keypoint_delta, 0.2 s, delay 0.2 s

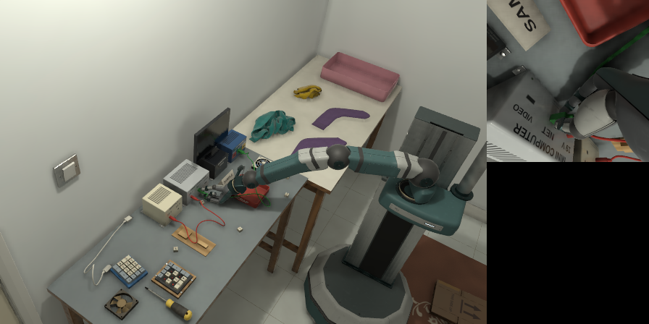R -34 1348 1256, -97 9 21, 5 98 -19, 0, tips 14 35 124, 16 57 126, 7 44 66. Base. Camera 1388, 7 68 73, 99 -10 0

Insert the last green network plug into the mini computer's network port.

R500500499499486502500513497t502492500i500510499m500500506 B500500500
